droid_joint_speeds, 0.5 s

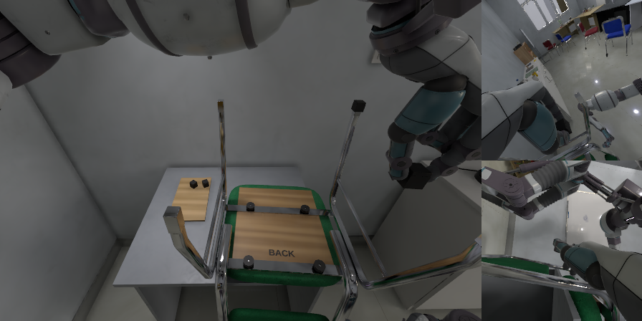R joints 10 22 23 97 111 -100 -153, 441 -319 696, 62 69 -37, -61 72 33, 0, tips 83 118 98, 33 101 130, 7 105 137. L joints 137 16 -80 113 108 -59 9, 446 -239 1229, 0 0 -100, 4 100 0, 7, tips 21 -39 152, 24 -78 154, 9 -55 79. Torso joints 429. Base. Head 0 35. Camera 227 0 1399, 81 0 -58, 0 -100 0

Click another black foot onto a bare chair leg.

[0.00, 0.00, 0.00, 0.00, 0.00, 0.00, 0.00, 1.00, 0.000, 0.000, 0.000, 0.000, 0.000, 0.000, 0.000, 0.000, 0.000, 0.13, -0.30, 0.06, -0.13, 0.00, 0.00, 0.19, 1.00, 0.000, 0.000, 0.000, 0.000, 0.000, 0.000, 0.000, 0.000, 0.000, -0.001, 0.000, 0.000, 0.000, 0.00, 0.00]
